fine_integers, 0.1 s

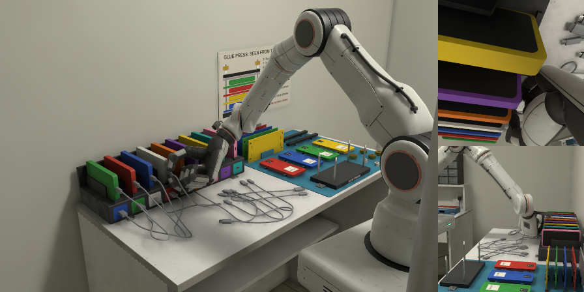R 696 217 95, 21 98 0, -27 6 -96, 0, tips 16 54 153, 26 79 156, 9 64 89, -15 61 79, -31 59 72. Base. Camera -317 684 572, 79 -51 -34, -55 -84 -2
69615,21663,9482,-15213,3866,524,0,1628,5367,15266,2602,7930,15573,931,6397,8887,-1474,6121,7943,-3134,5946,7215,0,0,0

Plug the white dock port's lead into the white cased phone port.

69539,21805,9546,-16182,3775,182,0,1654,5329,15253,2601,8040,15526,932,6333,8950,-1509,6167,7904,-3027,5875,7245,-8,4,2
